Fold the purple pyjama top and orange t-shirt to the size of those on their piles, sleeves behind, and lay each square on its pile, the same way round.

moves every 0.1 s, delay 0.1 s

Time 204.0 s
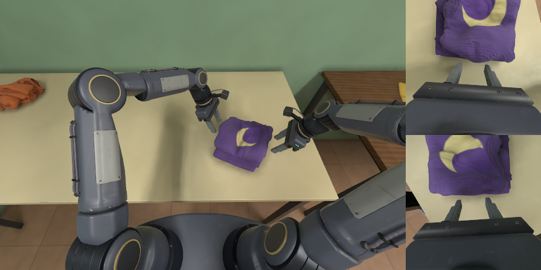C554 R572646345464592516540500592056e589540277 L512646371536592485460500408052e442563325 E500554

R512486493498500497500 L486487505501500503500
R510485494499500497500 L487485505502500503500
R509484495499500497500 L487484504502500503500
R509482495499500497500 L488482504501500503500
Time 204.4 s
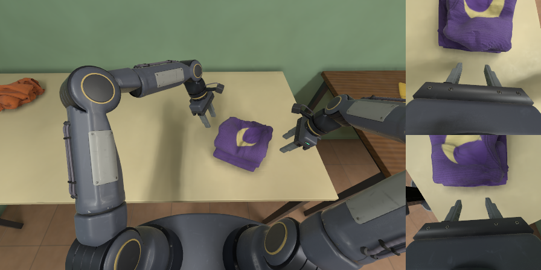C554 R577640343468594514540500592056e586538273 L506640373532594487460501408052e441560322 E500554

R507481496499500497500 L490482503501500503500
R505484497499500497500 L492483502
R503488497 L494487501501500502500
R501494498 L497494500
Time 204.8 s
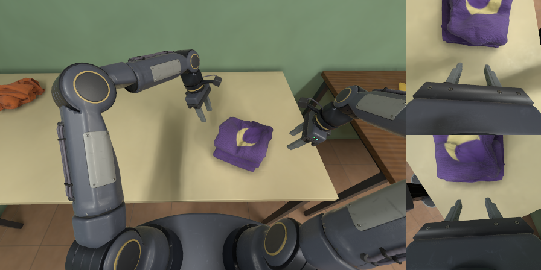C554 R580634342472595513540500592056e585536269 L503634374529595488460500408052e441558321 E500554

hold
hold
R499499499
R499498499 L499499499
R499496499500502499500 L496497498500496499500
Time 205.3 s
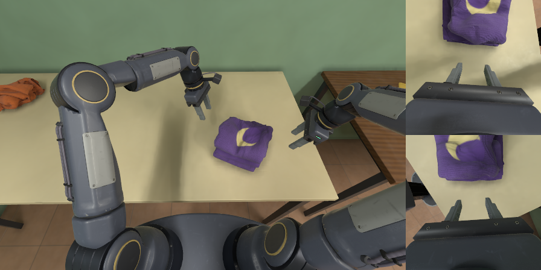C554 R580633342472595512540500592056e584536269 L503633374529595488460500408052e441558320 E500554

R500494499499504499500 L492494497500492499500
R500492498499506499500 L486491496500487498500
R502490498499508499500 L484490495500484498500
R502488497499509498500 L482488495500482497500
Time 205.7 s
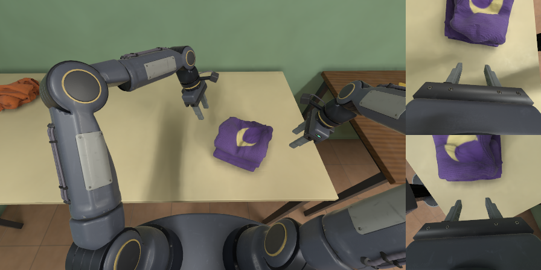C554 R580631342474596513546501589056e583535267 L499631374532594492473501404052e436553315 E500554

R502488498499510498497 L482488495500482497500
R501489498499509498497 L482489496500482498500
R502489498499509498500 L483489496500482498500
R502489497499509498500 L482489495500482497500
